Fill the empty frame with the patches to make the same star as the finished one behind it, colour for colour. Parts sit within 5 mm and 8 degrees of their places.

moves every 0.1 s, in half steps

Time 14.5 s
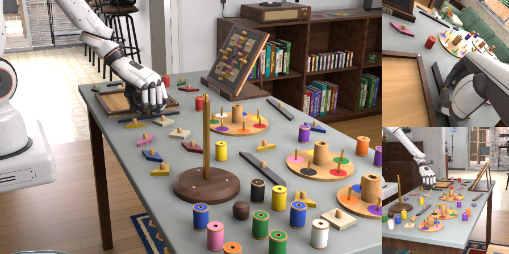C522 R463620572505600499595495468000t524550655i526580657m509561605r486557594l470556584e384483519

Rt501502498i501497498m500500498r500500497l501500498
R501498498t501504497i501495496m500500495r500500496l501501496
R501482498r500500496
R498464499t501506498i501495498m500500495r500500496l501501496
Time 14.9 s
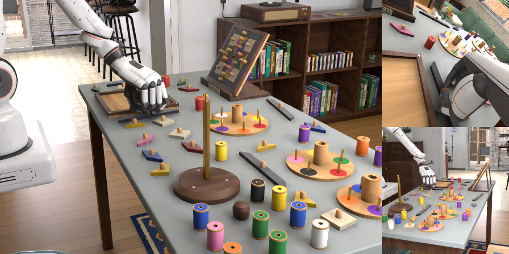C522 R463618572505600499595495468000t525550654i526579656m509562601r486557590l470557581e384483518

R497456503m500500496r500500496l501501497
R495458511m500500496r500500496l501501497
R488474530m500500496r500501496l500501497
R478492549m500500496r500501496l500500497
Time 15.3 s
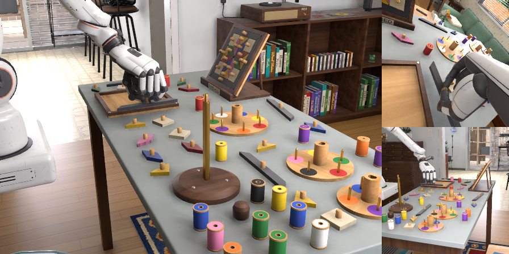C522 R461610575505600499595495468000t525551654i527579656m509562596r486557586l470558577e381482514

R475502561m500500496r500501496l500501497
R477504557500502500500m500500496r500501496l500501497
R482506540
R489510521m500501497r499502498l500501498
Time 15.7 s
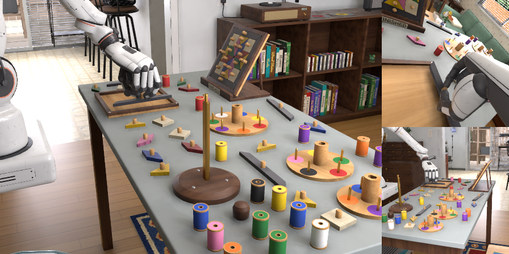C522 R456611587506600498594494467000t525551654i527579656m509562591r486559581l469559573e383484522

R496508509
Rm500502498r499502499
hold
hold
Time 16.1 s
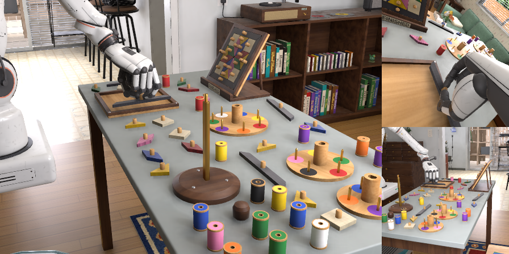C522 R456612588505600499594494467000t525551654i527579656m509564589r486560580l469560572e383484523

R501500498500504500500
R501504498500512500500
R501508498498514499500
R501510498
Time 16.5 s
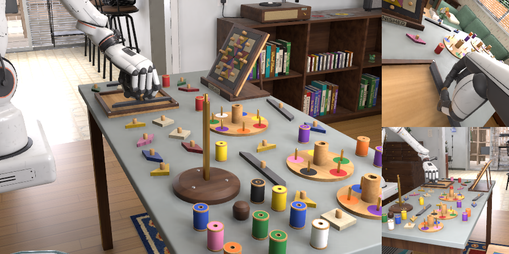C522 R456614588505600498592494461000t525551654i527579656m509564589r486560580l469560572e385485526

R499510497
R499508497
R500508496
R502508494
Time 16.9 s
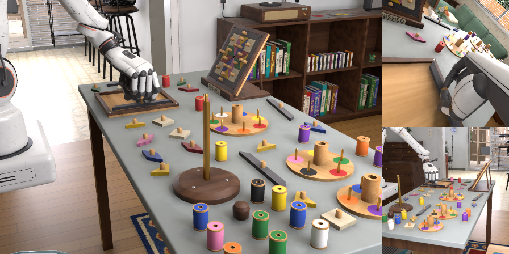C522 R456616588505600497592494461000t525551654i527579656m509564589r486560580l469560572e385486528

R503508493
R502506496
R501504498
hold
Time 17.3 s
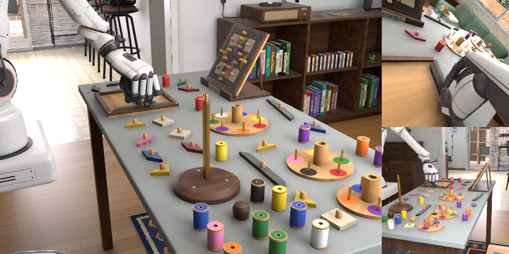C522 R456618587505600497592494461000t525551654i527579656m509564589r486560580l469560572e386486528

hold
hold
Rt500503499i500497499
Rt500501500i500499500
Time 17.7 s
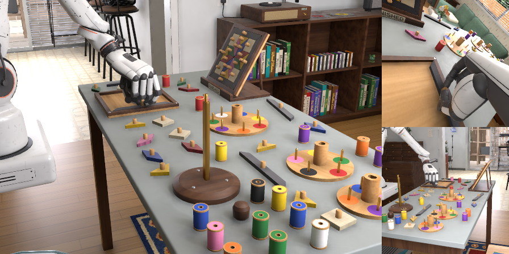C522 R456618587505600497592494461000t524551654i526579657m509564589r486560580l469560572e386486528

R499496497t500499500i500501500
Rt500498500i500502500
Rt500498499i500502499
R501494498t500497500i500503500
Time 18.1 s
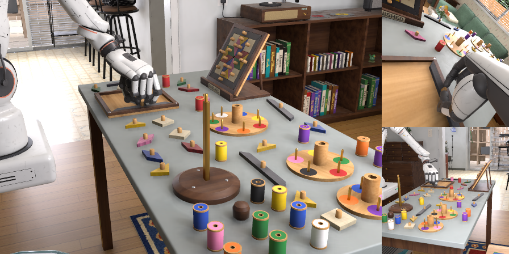C522 R456617587505600497592494461003t524549654i526582656m509564589r486560580l469560572e386486528

R501480498502500501500t500492500i499509500m500499505r500498503l500499502
R502464496t500494500m500497510r500499505l501497507
R508458486502502501500i498507500m500498512r500499505l500498505
R517460474499506502500m500499510r500498509l501498507
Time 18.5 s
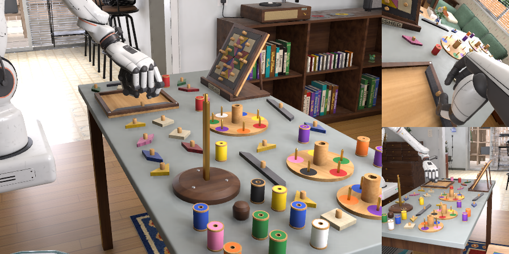C522 R458610586505600498591495460012t524542654i525591657m509561600r486559585l469557578e384484524

R531474454499508502500t500500501m500501507r500498507l501499506
R544490438500512500500m500500503r500499507
R556500421500514500500m500501502r500500503
R562500415501516498500r500500502l501500502
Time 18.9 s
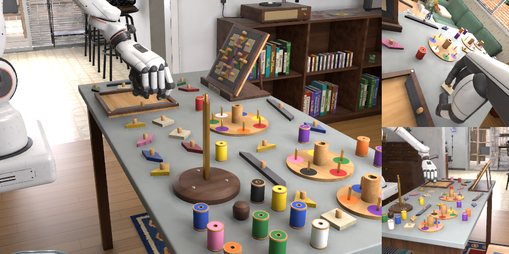C522 R468608572504600498588496452013t524542655i524592657m509562604r486557593l470556583e384483518

R564498412499516497500
R564498412499516497500m500500501
R564500412499518497500
R564500412498518499500
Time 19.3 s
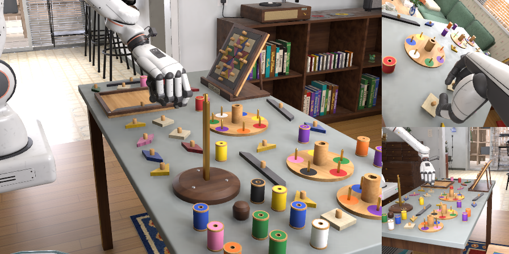C522 R482608553503600498581496441013t524542655i524592657m509562605r486557594l470556585e387483515

R564500412498516499500
R567498410499516497500
R566498412497516497500
R564498412497518497500
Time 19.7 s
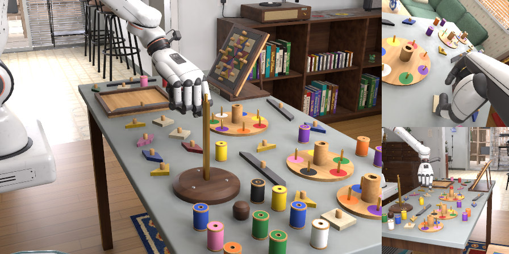C522 R496608534502600498574497432013t524542655i524592657m509562605r486557594l470556585e392484514

R563500413497518497500
R563498413497516497500
R566500412499516497500
R566498412499516497500
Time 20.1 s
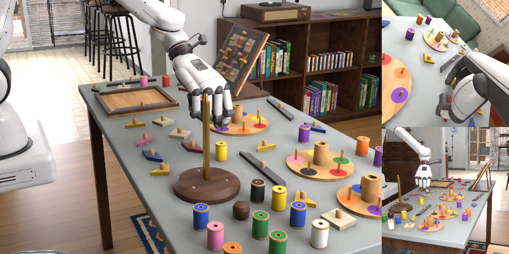C522 R510608515502600498565497424013t524542655i524592657m509562605r486557594l470556585e401486512

R564498412497516497500
R563498413497518497500
R566500412499518497500
R565500414499516497500
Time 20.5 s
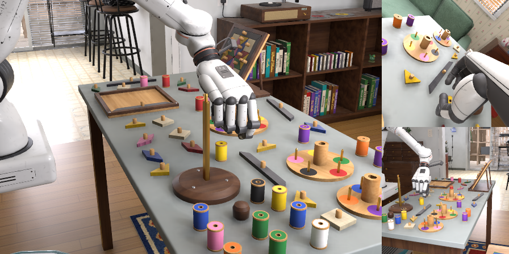C522 R525608496502600498555497416013t524542655i524592657m509562605r486557594l470556585e412490509

R562498417497516497500
R557500424497514497500
R544510440499512497500
R531522456498508499500
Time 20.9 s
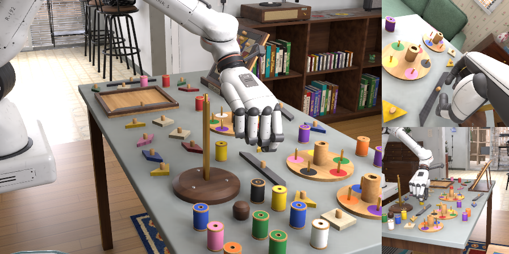C522 R536610481502600497546497411013t524542655i524592657m509562605r486557594l470556585e422496505

R518526477496504498500
R508522490497502497500
R501512498
hold
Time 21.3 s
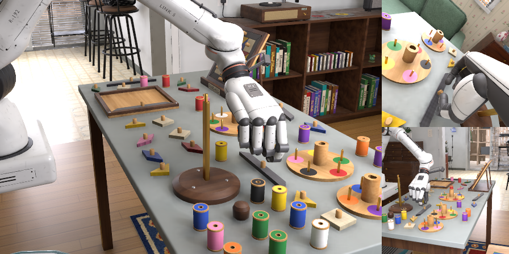C522 R537614479502600496545495411013t524542655i524592657m509562605r486557594l470556585e427499505

hold
R499498502
hold
hold
R497498501
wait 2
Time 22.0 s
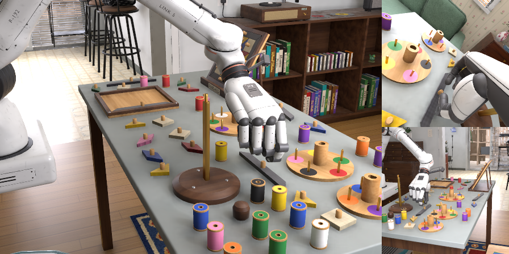C522 R537614479503600496545495411013t524542655i524592657m509562605r486557594l470556585e426499505

hold
R498508499t500505500i501494500
R498518499
R498522499
R498520499t500502500i500494500
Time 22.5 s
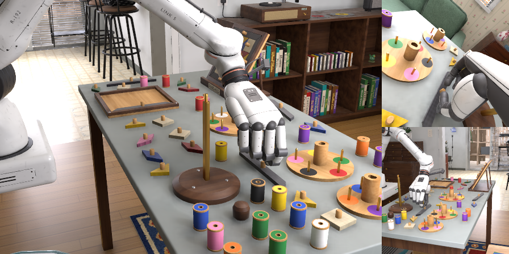C522 R538617479503600496545495411006t524547655i525586657m509562605r486557594l470556585e428500505

R498514499t500502500i500494500
R498508499t500502500
Rt500503500i501494500
Rt500504500i501494500
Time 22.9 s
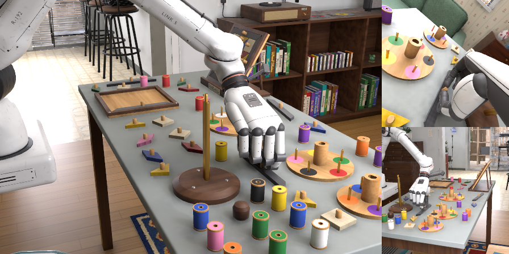C522 R537620479503600496545495411001t524549655i526581657m509562605r486557594l470556585e429501505

Rt500500499i500497499
Rt500502498l500500499
Rt501504497i501496496m500500496r500501496l500500497
Rt501506497i501495496r500500496l501500496
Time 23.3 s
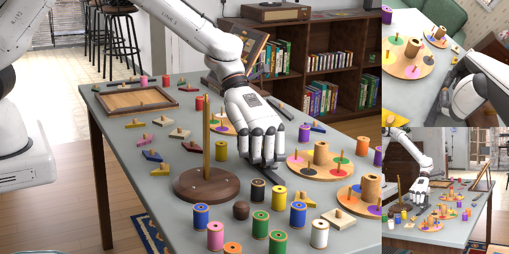C522 R537620479503600496545495411000t524550654i526579656m509562603r486558592l470556583e429501505

R497496501i501495497m500500495r500500496l501501496
R494480504t501506498i501495498m500500495r500500496l501501496
R489458511r500500496
R474438526m500500496r500501496l500501497
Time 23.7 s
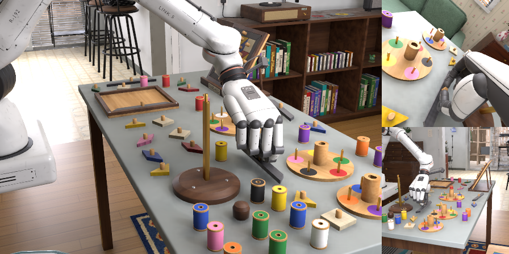C522 R536614481503600496545495411000t525551654i526579657m509562598r486557587l470557578e426499505

R459430544m500500496r500501496l500501497
R446446558
R435470569i501494497m500500496r500501496l500501497
R428490577m500500496l500501497
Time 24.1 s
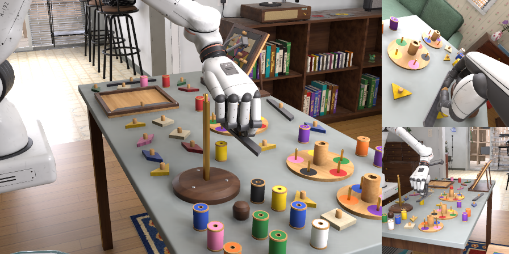C522 R524604494504600495545494411000t525551654i526579657m509562593r486559582l469558575e414492508

R426496580
R424500581m500501497r499502498l500501498
R423500583
R424500581
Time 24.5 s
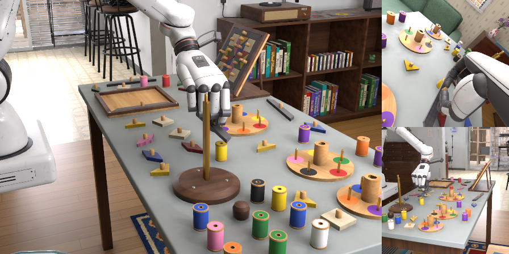C522 R508604512504600495545494411000t525551654i526579657m509563589r486560580l469560572e404487512

R424500581
R424500581
R424502581
R424500581
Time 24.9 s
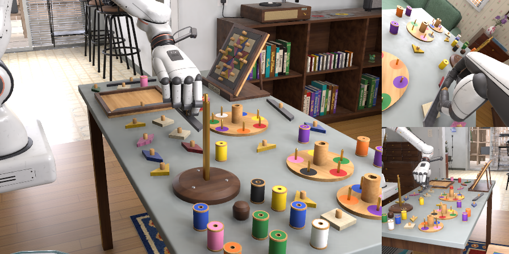C522 R492604529504600495545494411000t525551654i526579657m509563589r486560580l469560572e396485515

R424500581
R426500582
R423502583
R424500581
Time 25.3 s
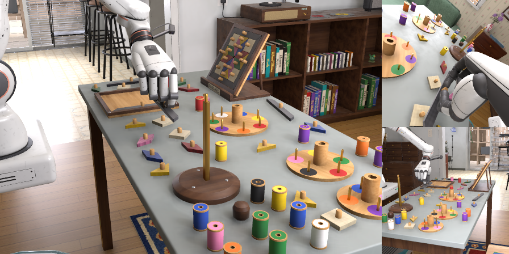C522 R475604547504600495545494411000t525551654i526579657m509563589r486560580l469560572e391484518

R424500581
R426500580503498503500
R426502582
R426500582
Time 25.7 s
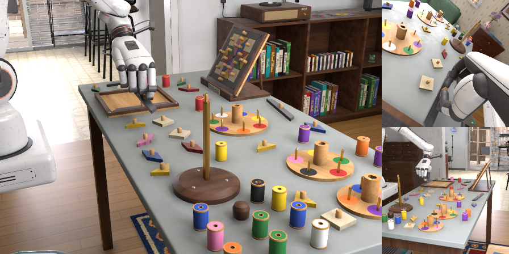C522 R459604565504600495546494411000t525551654i526579657m509563589r486560580l469560572e388485523

R426500582
R426500582
R425502580
R425500580
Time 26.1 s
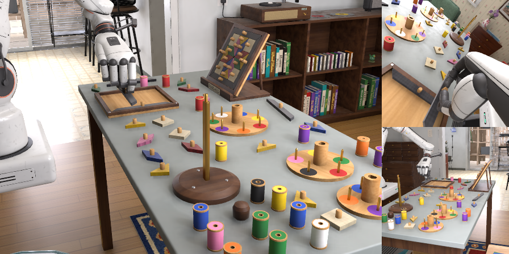C522 R443604582504600495546494411000t525551654i526579657m509563589r486560580l469560572e386487531

R425500580
R430500577
R438504568
R454520550
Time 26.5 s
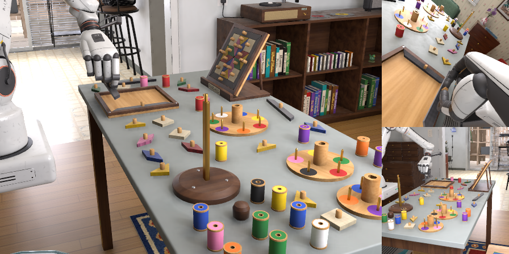C522 R429605598504600495546494411000t525550654i526579657m509563589r486560580l469560572e384490540

R467536534
R482538518
R493528508
R500514500
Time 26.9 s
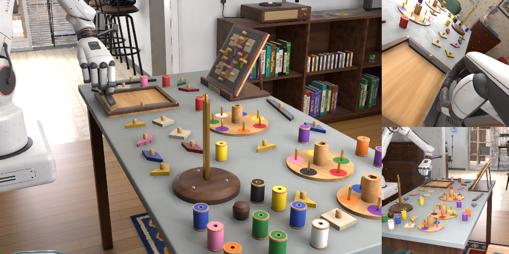C522 R425612601503600495546495411000t525551654i526579657m509563589r486560580l469560572e383493546

R501504498
hold
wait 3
R502500496
hold
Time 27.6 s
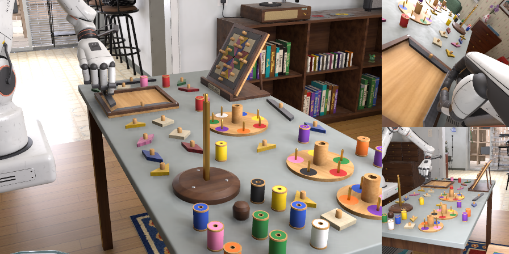C522 R426613601503600496546495411000t525551654i526579657m509563589r486560580l469560572e384493546

hold
hold
R499500497500498500500
R499504497498496499500
R498506499
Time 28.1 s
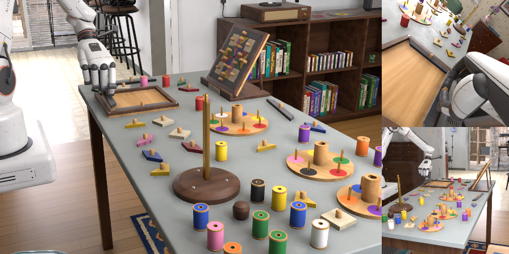C522 R426613601503600495547495412000t525551654i526579657m509563589r486560580l469560572e384493547

R498508499
R499506497
R500506496
R501506498
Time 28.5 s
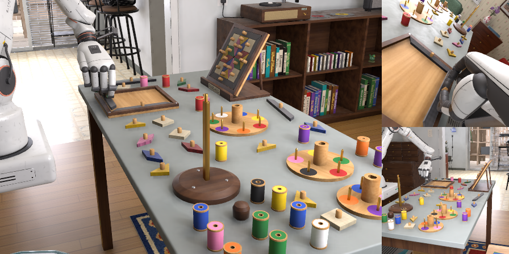C522 R425615601503600495547494412000t525551654i526579657m509563589r486560580l469560572e384494548

R501506498
R499506497
R498508495
R498508495
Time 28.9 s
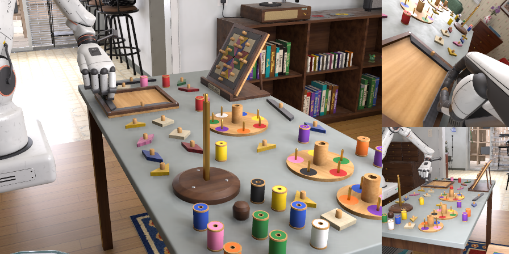C522 R425617601503600495547494412000t525551654i526579657m509563589r486560580l469560572e384495548

R497506497
R499504497
hold
R499500497
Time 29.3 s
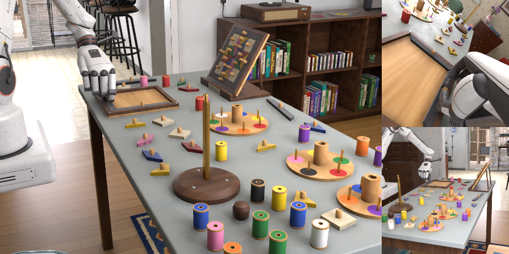C522 R425618600503600495547494412000t525550654i526578656m509563589r486560580l469560572e384495549

hold
hold
R499498497t500503499i500497499
Rt499500500i500499500
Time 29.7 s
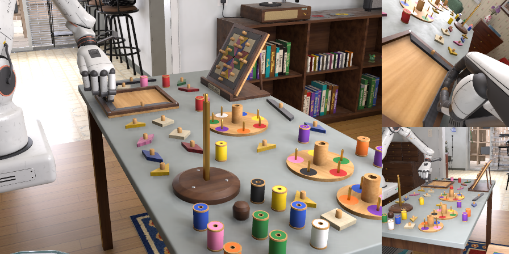C522 R425618600503600495547494412000t525550654i526578656m509563589r486560580l469560572e384495549

Rt500499500i500501500
R499498497t500498500i500502500
Rt500498500i500503500
R501494498t500497500i500503500
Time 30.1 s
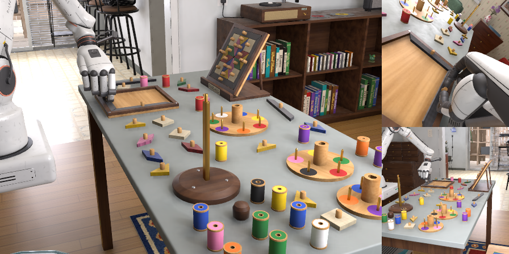C522 R425618600503600495547494412002t525548654i526580657m509563589r486560580l469560572e384495548

R501480498t500492500i499510500m500499506r500499502l501497503
R500466500502498501500t500494500m500499508r500497509l500498504
R501466509502496501500t500497500m499501510l501497508
R504476521502492501500i499502500m499500509r500499504l500500505
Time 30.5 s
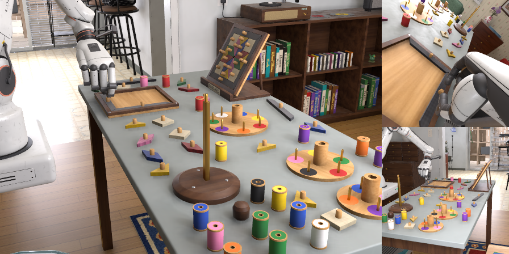C522 R425613601502600496549495413013t525542654i525590657m509562597r486557587l469557577e383493546

R509488547500486500500m500500508r500500503l501500503
R514496572500478500500m500500503r500500503l501500502
R516500593500472500500m500500503r500499504l501500502
R517500602501468498500r500500503l500500502
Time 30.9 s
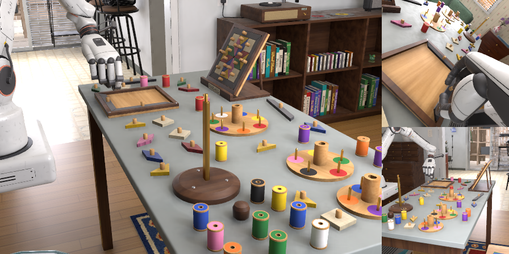C522 R428611616503600496561495421013t525542654i524591657m509562603r486557591l469557581e383497553

R519498607503466499500r500500503l500500502
R519498607503466499500
R519498607503466499500l501499502
R518498609503466499500
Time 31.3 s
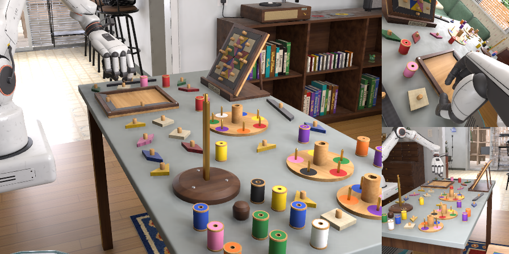C522 R432611639504600496579494439012t525542654i524591657m509562605r486557594l469556583e384507564

R519498607504464500500
R520498605504466500500
R517500591504470500500
R512504576504476500500
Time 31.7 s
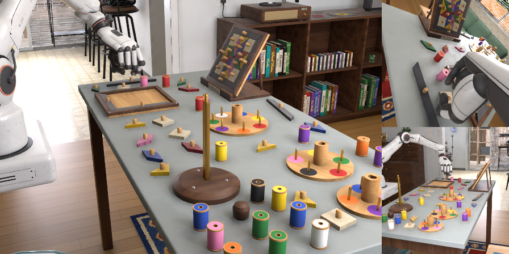C522 R436611661504600496591495459012t525542654i524591657m509562605r486557594l470556584e385519574

R508508551504484500500
R505512526504490500500
R503508510
R500502500
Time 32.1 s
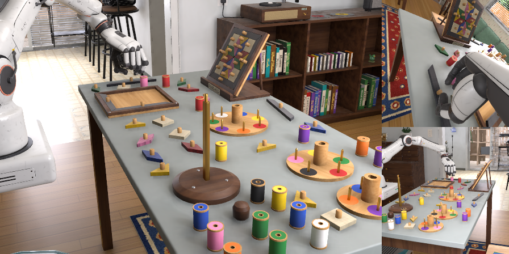C522 R437614669504600498594495467012t525542654i524591657m509562605r486557594l470556584e385524577

hold
hold
hold
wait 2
R498496499
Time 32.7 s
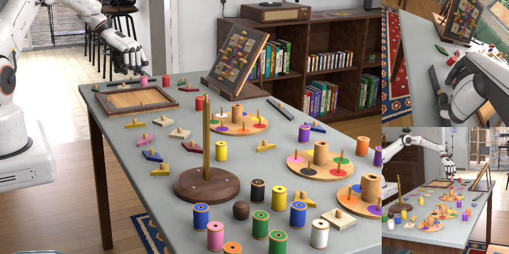C522 R437614669504600499594496467012t525542654i524591657m509562605r486557594l470556584e385523577

hold
hold
hold
R501508498t500505501i501495500
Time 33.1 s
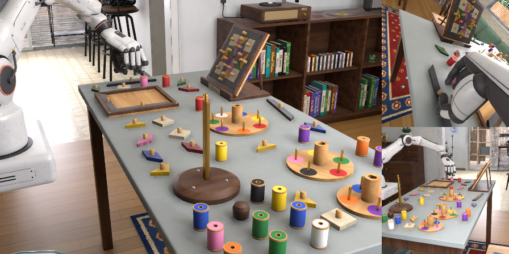C522 R437614669504600499594496467012t525543654i524591657m509562605r486557594l470556584e385523577

R503518499
R503522499t500504500i501494500
R501520498t500503500i501494500
R499514497i500495500
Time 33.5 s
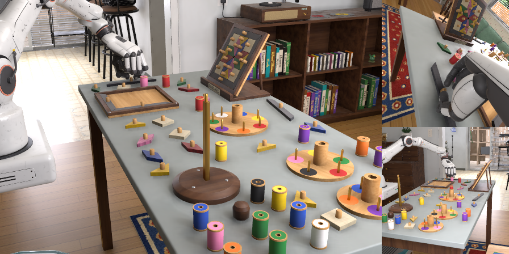C522 R437619669504600498594496467003t525548655i526584657m509562605r486557594l470556584e386525578

R499508497t500502500i500494500
Rt500503500i500494500
Rt500504500i501494500
Rt500500499i500499499
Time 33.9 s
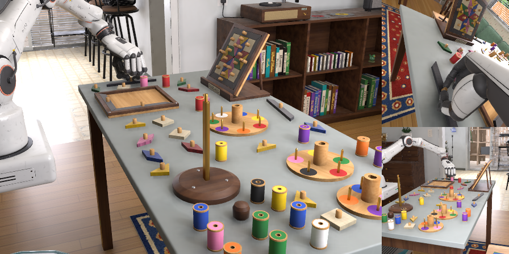C522 R437620669504600499594496467000t525550656i526579658m509562605r486557594l470556584e386526578

Rt500502498i500497497m500500499r500500499l500500499
Rt501504497i501495496m500500495r500500496l500500496
Rt501506497i501494497l501501496
R499494497m500500495r500500496l501501496
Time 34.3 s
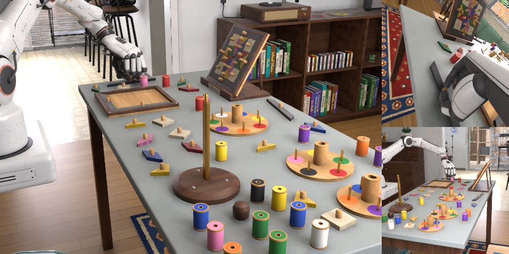C522 R437620669504600499594496467000t525550654i526578656m509562601r486557590l470556580e386526578

R502478494501498498500m500500496r500500496l501501497
R504458491501494498500m500500496r500500496l501501497
R510438480500486500500m500500496r500501496l500501497
R516428470500478500500m500500496r500501496l500501497
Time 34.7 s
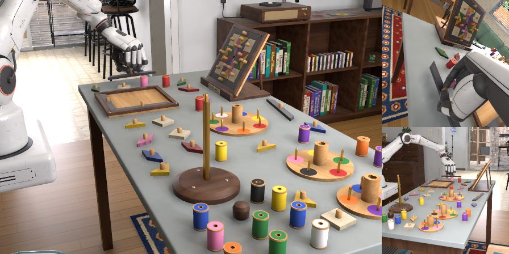C522 R439610667505600499597495474000t525550654i526578656m509562596r486557586l470558577e385519574

R521444463500470500500m500500496r500501496l500501497
R523470460500466500500m500500496r500501496l500501497
R526488457500466500500m500501496l500501497
R526494457500466500500r499502498
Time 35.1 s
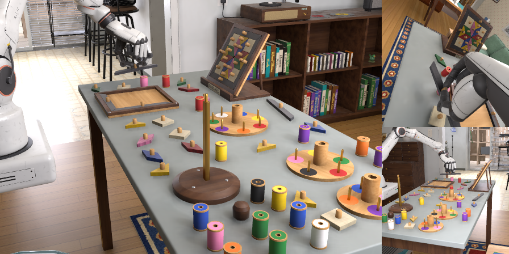C522 R444604659505600500600495499000t525550654i526578656m509563591r486558581l469559573e386504561

R524498456500464500500
R525498454500464500500m500501499r499502498
R527496455501464498500
R526496457501464498500
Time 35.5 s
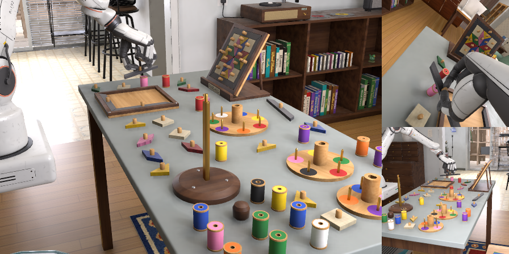C522 R450604650505600501596495527000t525550654i526578656m509564589r485560580l469559572e387495548

R526498457500464500500
R526498457502464501500
R527496455502464501500
R525496454502466501500
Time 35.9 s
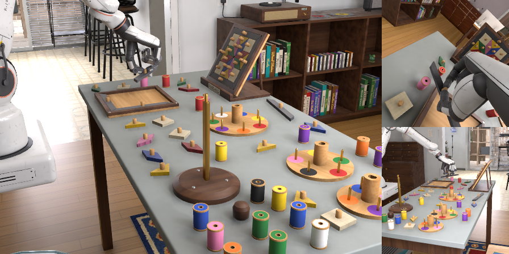C522 R456604641504600503585495552000t525550654i526578656m509564589r485560580l469559572e389490537

R527498455500464500500
R526498457500466500500
R521498465502472501500
R516496472502478501500
